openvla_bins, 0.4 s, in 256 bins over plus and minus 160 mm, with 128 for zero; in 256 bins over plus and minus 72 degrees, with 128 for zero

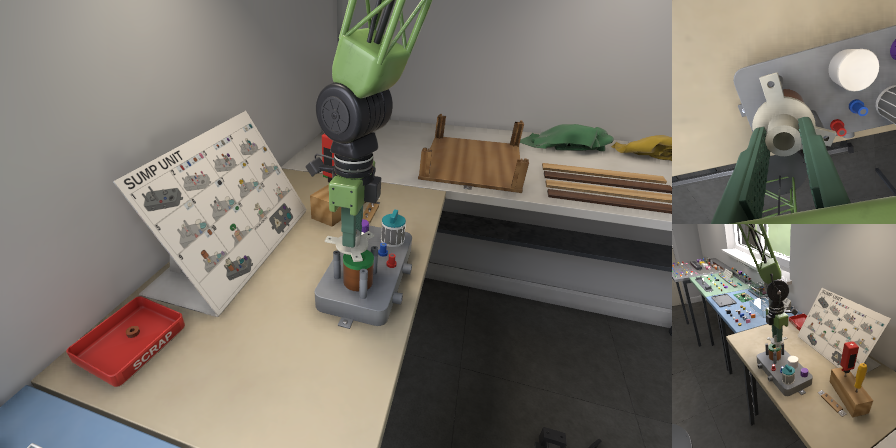R 30 30 721, 1 84 54, 34 -51 79, 29. Camera 546, -2 -85 -53

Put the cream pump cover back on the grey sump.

137 136 129 128 128 128 49
